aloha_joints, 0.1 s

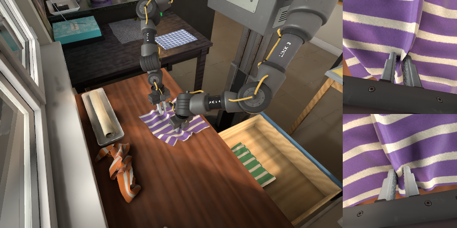R joints 62 6 -116 65 -40 -6 56, 476 -36 815, -1 24 -97, 100 5 0, 15. L joints 42 18 -73 69 -62 -32 35, 463 114 815, 1 -18 -98, -100 -5 0, 15. Torso joints 940. Camera 783 602 1606, -32 -57 -76, -86 51 -1
[0.740, 0.319, -1.267, 1.213, -1.084, -0.563, 0.606, 0.14, 1.084, 0.102, -2.030, 1.128, -0.706, -0.105, 0.976, 0.14, 0.940]

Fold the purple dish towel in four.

[0.742, 0.314, -1.268, 1.213, -1.097, -0.573, 0.619, 0.07, 1.087, 0.095, -2.033, 1.122, -0.716, -0.098, 0.973, 0.07, 0.939]
